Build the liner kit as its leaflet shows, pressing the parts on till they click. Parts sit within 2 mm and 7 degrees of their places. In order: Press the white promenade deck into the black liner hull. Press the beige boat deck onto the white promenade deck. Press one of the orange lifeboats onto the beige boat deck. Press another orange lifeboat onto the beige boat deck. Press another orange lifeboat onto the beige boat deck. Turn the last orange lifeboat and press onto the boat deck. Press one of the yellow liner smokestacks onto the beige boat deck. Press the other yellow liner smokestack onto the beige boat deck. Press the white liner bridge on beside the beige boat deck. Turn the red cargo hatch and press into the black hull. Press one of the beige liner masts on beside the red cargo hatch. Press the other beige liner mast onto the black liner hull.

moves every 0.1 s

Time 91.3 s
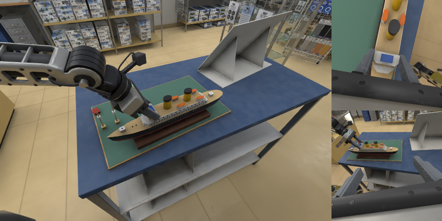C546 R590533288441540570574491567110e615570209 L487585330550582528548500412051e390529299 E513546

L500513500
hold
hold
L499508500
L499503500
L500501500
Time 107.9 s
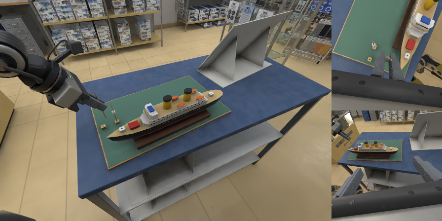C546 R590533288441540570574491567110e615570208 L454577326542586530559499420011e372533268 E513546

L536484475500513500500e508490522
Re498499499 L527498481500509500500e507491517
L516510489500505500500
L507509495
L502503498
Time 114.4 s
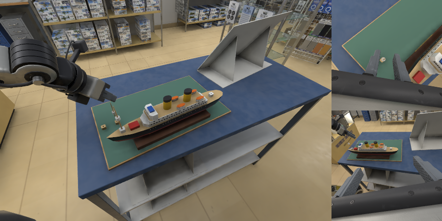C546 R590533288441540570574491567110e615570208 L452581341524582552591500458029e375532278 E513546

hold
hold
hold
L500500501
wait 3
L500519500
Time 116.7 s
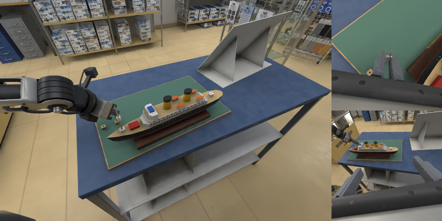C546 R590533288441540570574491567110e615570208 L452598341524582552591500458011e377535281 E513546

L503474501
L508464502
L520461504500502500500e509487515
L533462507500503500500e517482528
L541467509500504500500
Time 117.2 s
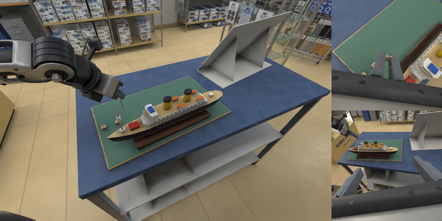C546 R590533288441540570574491567110e615570208 L463579343526582551589500455011e380529287 E513546

L546472509500505500500
L549476510500504500500
L550480510500504500500
L551483511500505500500
L552485511500505499500e543485527
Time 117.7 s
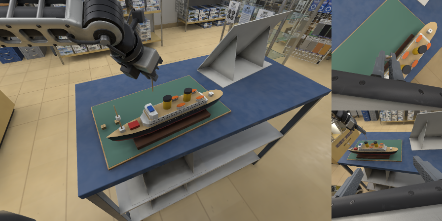C546 R590533288441540570574491567110e615570208 L490567349530582548585500447011e400521306 E513546

L552486511501505499500
L552487510501505500500
L553490510500504500500
L553492511500504499500
L553497511500505499500
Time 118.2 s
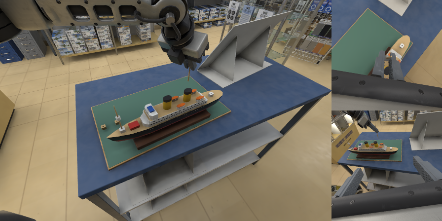C546 R590533288441540570574491567110e615570208 L519562355534582545580500440011e426516317 E513546

L552504511501505500500e548500507
L548516510501504500500
L540527508501504499500
L524532506
L510529504
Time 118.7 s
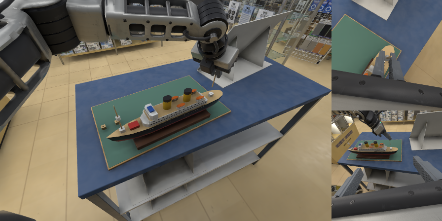C546 R590533288441540570574491567110e615570208 L539573359537582544576500435011e448521319 E513546

L502518501
L500507500
hold
hold
L499502500
L499504499500500499500
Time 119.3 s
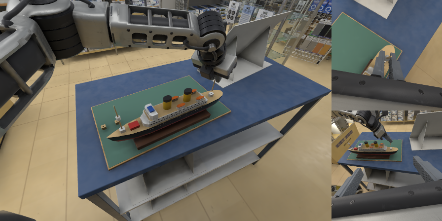C546 R590533288441540570574491567110e615570208 L540576359537582544576500435011e449524320 E513546

L499505499
L499505500
L500506500
L500507500
L500508500
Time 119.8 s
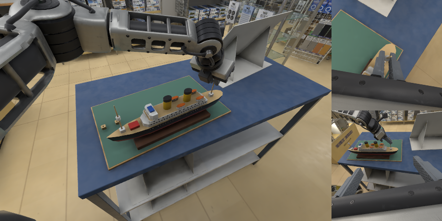C546 R590533288441540570574491567110e615570208 L539579359538581544576499435011e448526320 E513546

L500506500
L500504500
hold
hold
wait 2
L499500501500500500510
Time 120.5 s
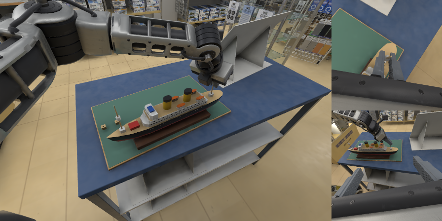C546 R590533288441540570574491567110e615570208 L539581359538581544576499435011e448527320 E513546

hold
L500500500
hold
hold
hold
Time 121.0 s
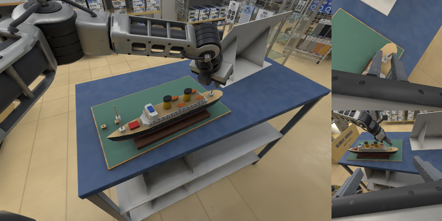C546 R590533288441540570574491567110e615570208 L539581359538581544576499435021e448527320 E513546

hold
hold
hold
L501500499500500500479
hold
L500500500
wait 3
L500500500501500500500
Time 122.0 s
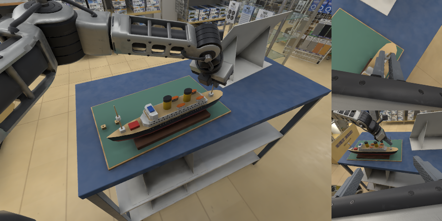C546 R590533288441540570574491567110e615570208 L539581358538581544576499435011e448527320 E513546

L499500499503500498500
L499500499504500496500
L499500499503500497500
hold
hold
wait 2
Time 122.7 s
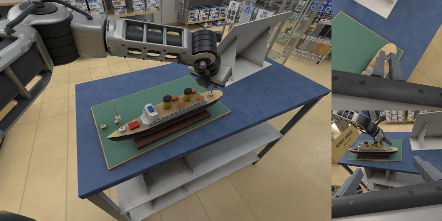C546 R590533288441540570574491567110e615570208 L539581358541578548576499435011e446527320 E513546

L500500500500500500510
hold
hold
hold
hold
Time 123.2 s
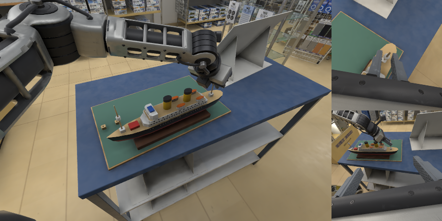C546 R590533288441540570574491567110e615570208 L539581358541578548576499435021e446527320 E513546

hold
hold
hold
hold
L500500500500500500479
hold
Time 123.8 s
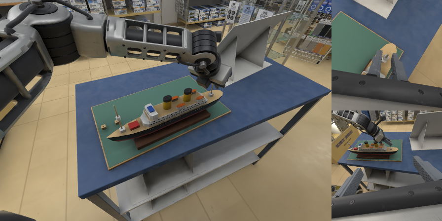C546 R590533288441540570574491567110e615570208 L539581358541578548576499435019e446527320 E513546

hold
hold
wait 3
L500500501498500501500
L501500501497500503500
L501500501
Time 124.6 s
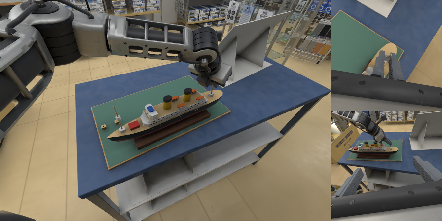C546 R590533288441540570574491567110e615570208 L539581358540580546576499435011e447527320 E513546

L500500500499500501500
hold
hold
hold
L500500501500500500510
hold
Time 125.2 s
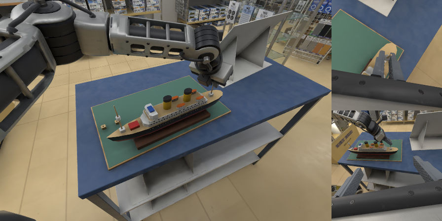C546 R590533288441540570574491567110e615570208 L539581358539580545576500435015e448527320 E513546

L500500500
hold
hold
hold
hold
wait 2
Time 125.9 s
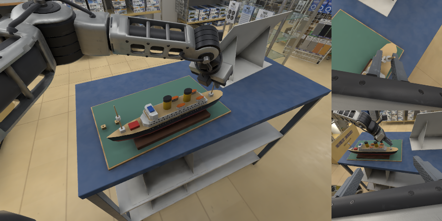C546 R590533288441540570574491567110e615570208 L539581358539580545576499435021e448527320 E513546

L500500500500500500479
hold
hold
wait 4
L500500500499500501500
L501500500498500501500
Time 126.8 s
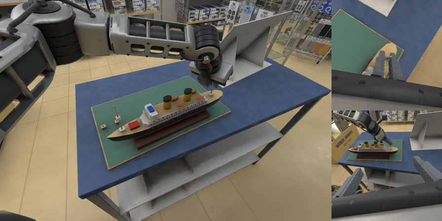C546 R590533288441540570574491567110e615570208 L539581358539581545576499435011e448527320 E513546

hold
hold
L500500500
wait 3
L499500501500500501510
hold
L500500500
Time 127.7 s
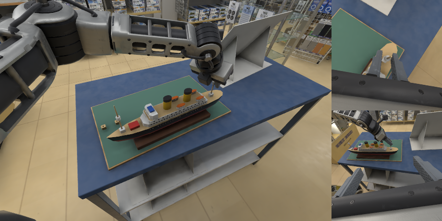C546 R590533288441540570574491567110e615570208 L539581359538582544576500435021e448527320 E513546

hold
hold
hold
hold
hold
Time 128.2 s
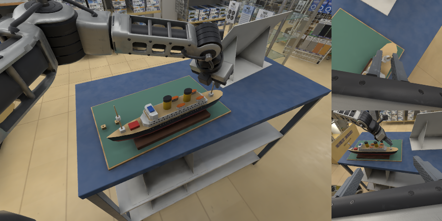C546 R590533288441540570574491567110e615570208 L539581359538582544576500435021e449527320 E513546

hold
hold
L500486500
L499470500
L497458500
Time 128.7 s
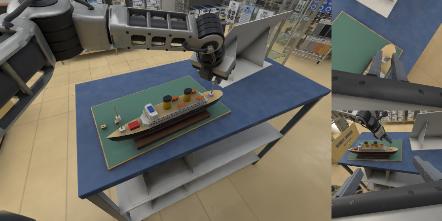C546 R590533288441540570574491567110e615570208 L539575359538582544576500435021e448524320 E513546

L492457498500500500520e491475496
L476467495500499500500
L460481492
L451490491499498500500
L450495490500497500500
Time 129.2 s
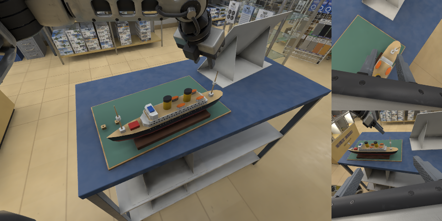C546 R590533288441540570574491567110e615570208 L524560356537582544577499437041e433515318 E513546

L450497490500497500500
L449499490
L449500490499498500500
L450501490499497501500e455503479
L450501490500497501500e457505476
